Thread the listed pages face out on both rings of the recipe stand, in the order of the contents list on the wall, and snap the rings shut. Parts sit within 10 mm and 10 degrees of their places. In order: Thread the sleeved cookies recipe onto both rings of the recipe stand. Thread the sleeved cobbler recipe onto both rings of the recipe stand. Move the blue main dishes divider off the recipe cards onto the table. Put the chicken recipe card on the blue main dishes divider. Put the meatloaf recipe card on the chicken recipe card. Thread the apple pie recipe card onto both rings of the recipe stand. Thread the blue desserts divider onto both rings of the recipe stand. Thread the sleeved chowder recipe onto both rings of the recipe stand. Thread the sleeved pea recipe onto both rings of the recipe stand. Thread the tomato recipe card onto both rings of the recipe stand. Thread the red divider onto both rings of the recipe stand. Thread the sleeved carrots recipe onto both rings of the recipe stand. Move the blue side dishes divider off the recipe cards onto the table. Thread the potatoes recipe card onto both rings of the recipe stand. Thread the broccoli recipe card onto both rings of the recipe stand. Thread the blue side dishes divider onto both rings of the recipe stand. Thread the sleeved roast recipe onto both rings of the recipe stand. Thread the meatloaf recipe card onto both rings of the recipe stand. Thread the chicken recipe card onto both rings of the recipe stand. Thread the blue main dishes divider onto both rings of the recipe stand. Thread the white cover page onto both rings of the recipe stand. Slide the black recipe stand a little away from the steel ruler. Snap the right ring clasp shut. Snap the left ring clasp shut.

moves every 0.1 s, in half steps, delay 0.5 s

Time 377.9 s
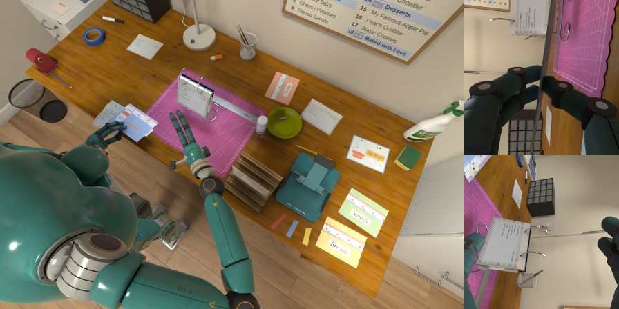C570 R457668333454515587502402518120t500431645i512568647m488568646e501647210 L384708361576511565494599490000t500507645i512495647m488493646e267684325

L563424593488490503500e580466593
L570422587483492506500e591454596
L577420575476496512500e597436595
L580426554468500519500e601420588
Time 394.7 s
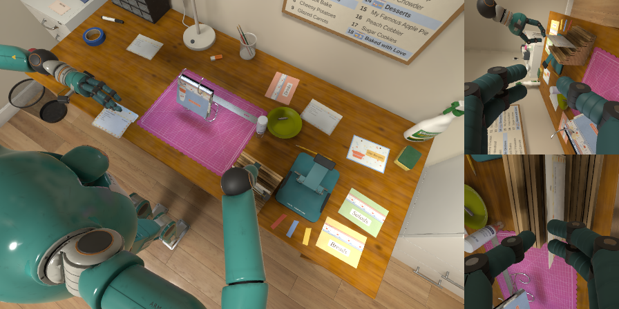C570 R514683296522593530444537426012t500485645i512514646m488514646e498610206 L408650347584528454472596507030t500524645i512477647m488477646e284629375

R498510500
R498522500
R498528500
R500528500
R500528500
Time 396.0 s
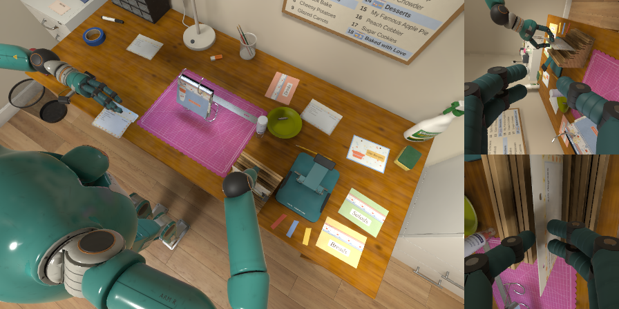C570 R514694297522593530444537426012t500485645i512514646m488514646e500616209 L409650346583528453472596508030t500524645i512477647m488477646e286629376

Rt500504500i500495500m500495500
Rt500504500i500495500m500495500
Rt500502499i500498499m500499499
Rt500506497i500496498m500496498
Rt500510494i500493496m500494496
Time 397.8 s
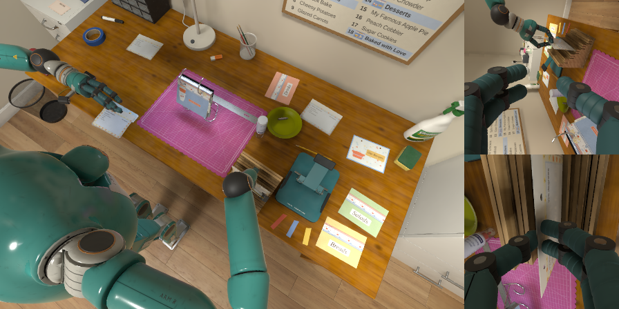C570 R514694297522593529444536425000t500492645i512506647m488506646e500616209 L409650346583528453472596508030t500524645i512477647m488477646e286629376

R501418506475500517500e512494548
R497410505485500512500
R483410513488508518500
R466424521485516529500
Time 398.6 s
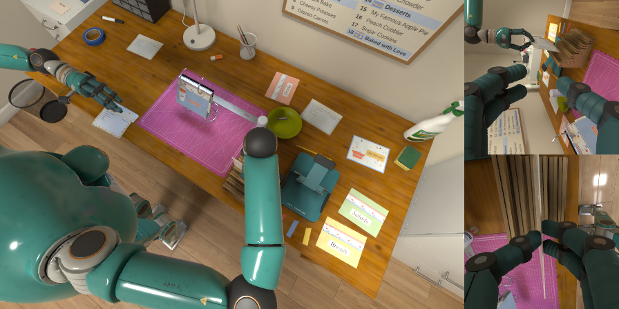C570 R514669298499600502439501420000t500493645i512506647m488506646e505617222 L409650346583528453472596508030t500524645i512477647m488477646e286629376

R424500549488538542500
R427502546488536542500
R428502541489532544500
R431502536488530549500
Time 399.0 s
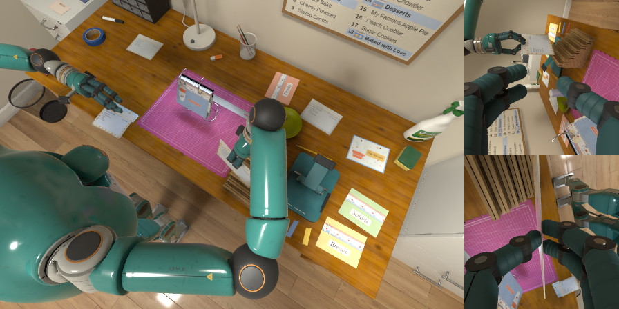C570 R501660306472596494428475435000t500493645i512506647m488506646e507619235 L409650346583528453472596508030t500524645i512477647m488477646e286629376

R438502531488526549500t500508496i500492496
R441504526486522551500
R441502521486520551500
R441504519487520553500
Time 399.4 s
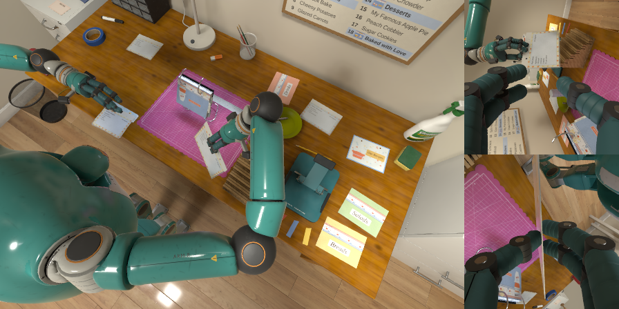C570 R484660316442582499426447459000t500493645i512506647m488506646e508624244 L409650346583528453472596508030t500524645i512477647m488477646e286629376

R442502517486520551500
R442504517486520551500
R442502517486520549500
R443502519485518547500
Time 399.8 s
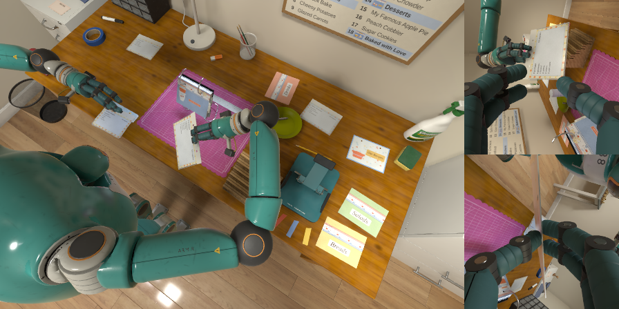C570 R470660323417555505446419477000t500493645i512506646m488506646e507633247 L409650346583528453472596508030t500524645i512477647m488477646e286629376

R456500515490516534500
R472502511493512520500
R487502505497506511500
R494502501
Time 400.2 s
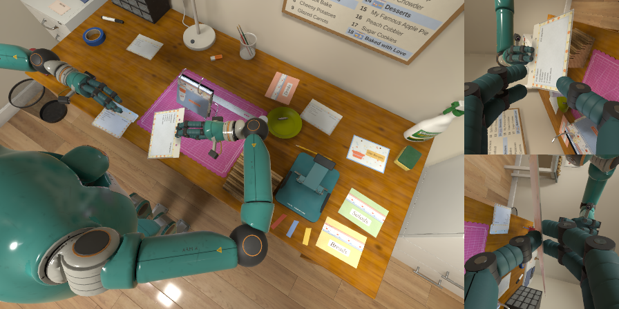C570 R458659328403521515478403492000t500493644i512506646m488506646e506644245 L409650346583528453472596508030t500524645i512477647m488477646e286629376

hold
hold
L502510500498500492500
L506522499496498483500
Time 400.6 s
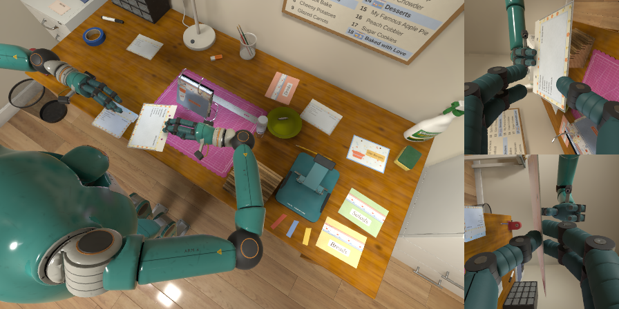C570 R449659331403501524499400500000t500493644i512506646m488506646e504652243 L409650346583528453472596508030t500524645i512477647m488477646e286629376

R500500500 L512540499492498469500
L516552498491498457500
L522556496490498453500
L529548493491496457500
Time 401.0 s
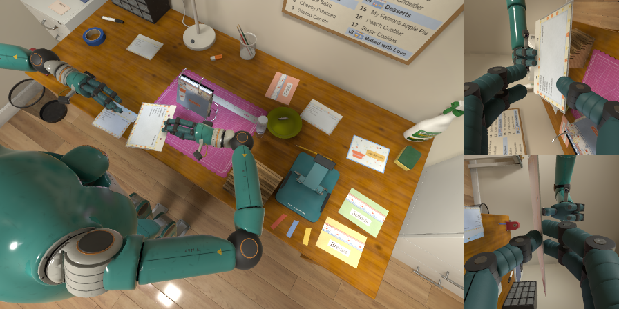C570 R449659331403500524500400500000t500493644i512506646m488506646e504653243 L409650346584528453473596508030t500524645i512477647m488477646e286629376

L537530484493498471500
L540512479497500486500
L537500482
L528496487
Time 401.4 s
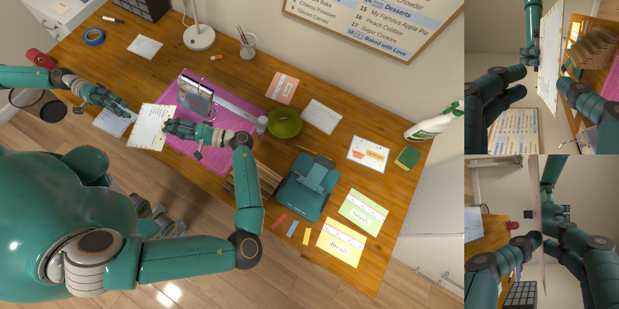C570 R449659331403500524500400500000t500493644i512506646m488506646e504653243 L412659346588503453497600501030t500524645i512477647m488477646e285651372

L514498492
hold
hold
hold
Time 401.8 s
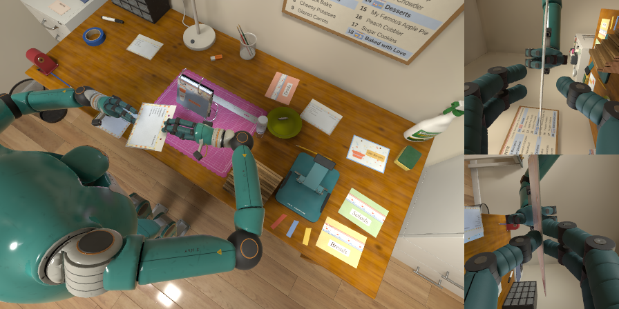C570 R449659331403500524500400500000t500493644i512506646m488506646e504653243 L420663342587485453515599497030t500524645i512477647m488477646e293677363

Lt500496500i500505500m500503500
Lt500495500m500504500
Li500506499
Lt500495500i500506499m500504500
Lt500495500i500505500m500504500
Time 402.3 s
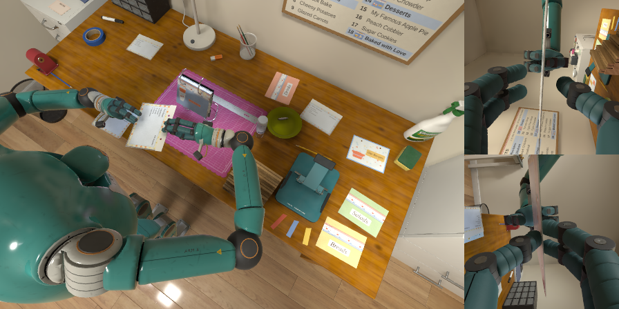C570 R449659331403500524500400500000t500493644i512506646m488506646e504653243 L422663341587486453515599497030t500524645i512477647m488477646e297677365

Lt500495500i500504500m500504500
Lt500495500i500504500m500504500
Lt500495500i500505500m500504500
Lt500495500m500504500
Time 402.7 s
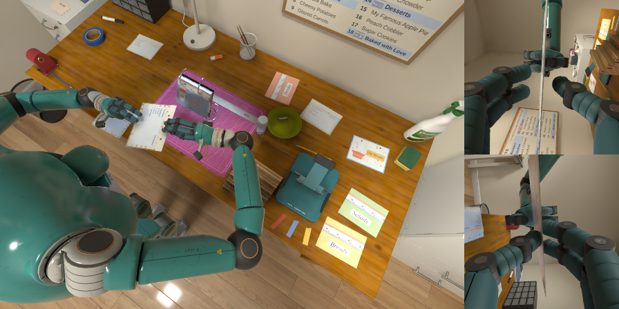C570 R449659331403500524500400500000t500493644i512506646m488506646e504653243 L422663341587486453515599497021t500519645i512482646m488481646e297677365

Lt500495500i500504500m500504500
Lt500495500i500505500m500504500
Lt500496500i500505500m500504500
Lt500501500i500501500m500504500
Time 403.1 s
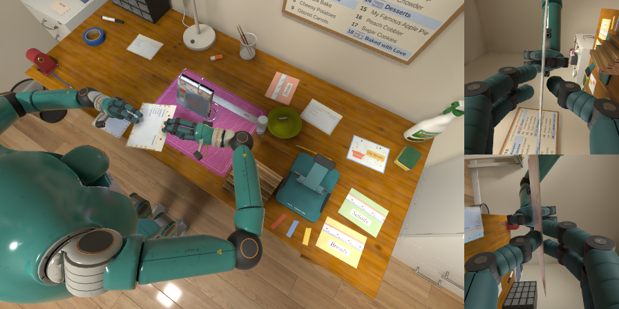C570 R449659331403500524500400500000t500493644i512506646m488506646e504653243 L422663341587486453515599497009t500513645i512488646m488485646e297677365

Rt500507497i500492496m500492496 Lt500501500m500504501
Li500499499m500505500
Lt500493497i500505498m500503498
Lt500487494i500510496m500506496
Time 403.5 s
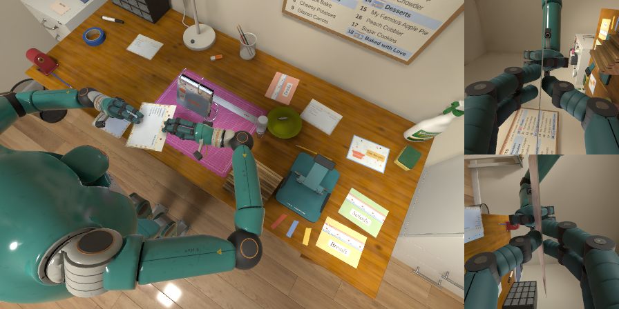C570 R449659331403500524500400500000t500493644i512506646m488506646e504653243 L422663341587486453515599497000t500508646i512492647m488490646e297677365

Rt500505498i500493497m500494498 Lt500482491i500513494m500509494
Rt500502499i500498499m500498499 Lt500484492i500512495m500510495
Rt500499500i500501500m500501500
Rt500498500i500503500m500502500 Lm500511495
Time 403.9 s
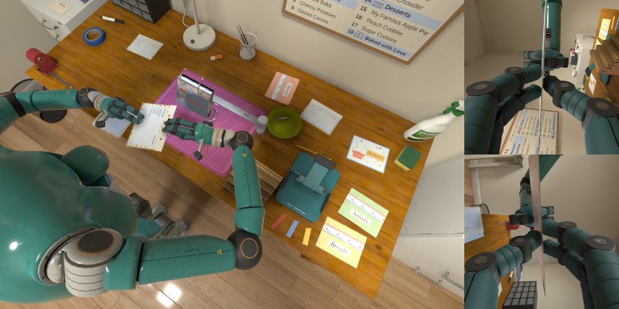C570 R449659331403500524500400500000t500493645i512506646m488506646e504653243 L422663341587486453515599497000t500509646i512492646m488493647e297677365

Rt500497500i500504500m500503500 Lt500486493i500513495
Rt500496500i500504500m500504500
Rt500488500i500512500m500512500
Rt500480500i500520500m500520500
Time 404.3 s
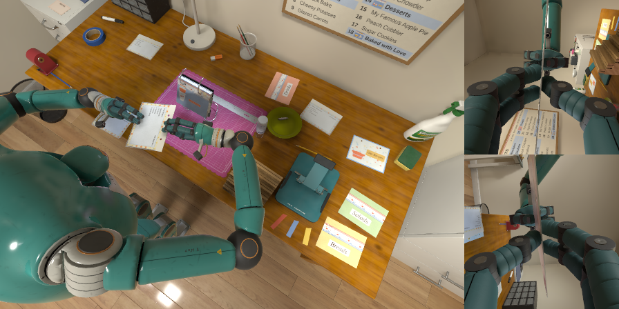C570 R449659331403500524500400500000t500492645i512506646m488507646e504653243 L422663341587486453515599497000t500506645i512494646m488493646e297677365

Rt500475500i500526500m500525500
Rt500473500i500528500m500528500
Rt500472500i500528500m500528500
Rt500472500i500528500m500528500
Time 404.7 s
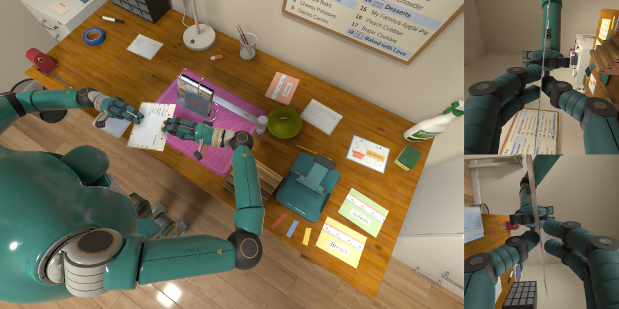C570 R449659331403500524500400500006t500488645i512511646m488511646e504653243 L422663341587486453515599497000t500506645i512494647m488493646e297677365

Rt500479501i500522500m500524500
Rt500488500i500515499m500515499
Rt500492499
Rt500495499
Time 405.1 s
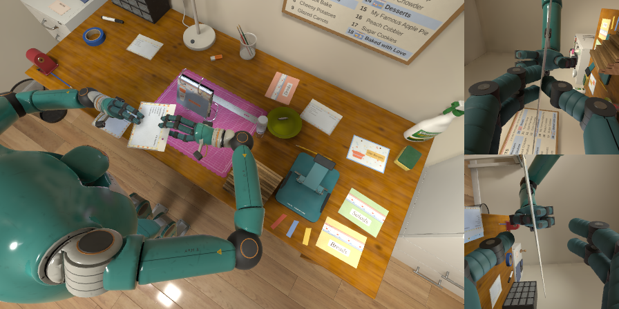C570 R449659331403500524500400500064t500459645i512540647m488539647e504653243 L422663341587486453515599497000t500506645i512494647m488493646e297677365

Rt500497500
Rt500499500i500501500m500501500
Rt500501500
hold
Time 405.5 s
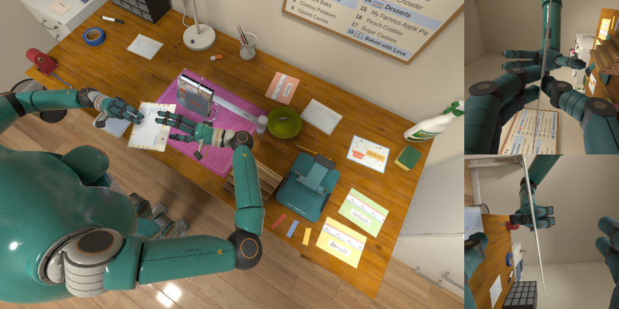C570 R449659331403500524500400500115t500434646i512566647m488566647e504653243 L422663341587486453515599497000t500506645i512494647m488493646e297677365

hold
Li500513493
hold
R504500499 L492500502
R508500498 L483502506500498500500
R514500497 L474500519497494505500
R517500496 L474498534493488512500
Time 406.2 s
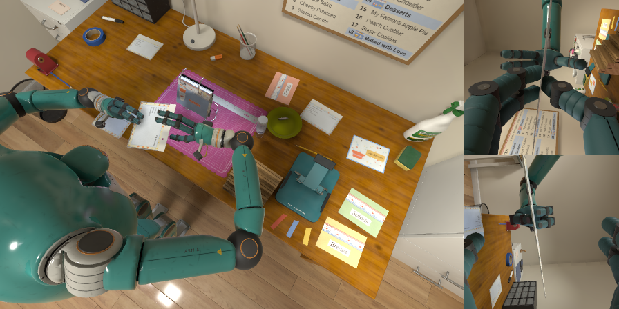C570 R449659331403500524500400500120t500431645i512568646m488568647e504653243 L422663341587486453515599497000t500506645i512494647m488493646e297677365

R521500495 L490492548488482519500
R524502496500502500500 L509486558488476524500
R526502495498508499500 L518484561486472526500
R526504495498512499500 L517484560484470527500
